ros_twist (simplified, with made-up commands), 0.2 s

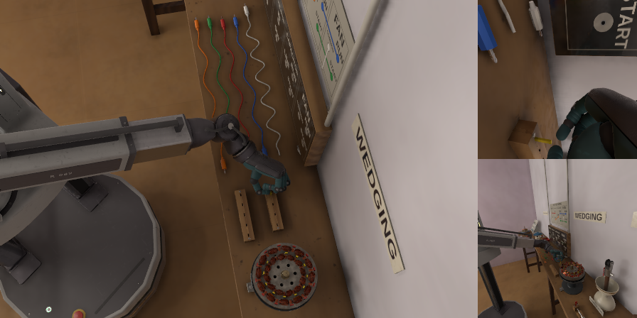R 524 458 48, 53 -53 -66, 74 67 6, 0, tips 18 36 104, 19 59 104, 7 36 86, -9 31 78, -18 32 70. Base. Camera 694 116 1342, -22 27 -94, 77 64 0

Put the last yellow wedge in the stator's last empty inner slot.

twist: {linear: {x: -0.002, y: 0.001, z: -0.042}, angular: {x: 0.00, y: 0.00, z: 0.00}}
gripper: {position: 0.000}
thumb: {thumb_x: 0.000, thumb_y: 0.000, thumb_z: 0.000}
index: {index_x: 0.000, index_y: 0.000, index_z: 0.000}
middle: {middle_x: 0.000, middle_y: 0.000, middle_z: 0.000}
ring: {ring_x: 0.000, ring_y: 0.000, ring_z: 0.000}
little: {little_x: 0.000, little_y: 0.000, little_z: 0.000}
cmd_vel: {linear: {x: 0.000, y: 0.000}, angular: {z: 0.00}}
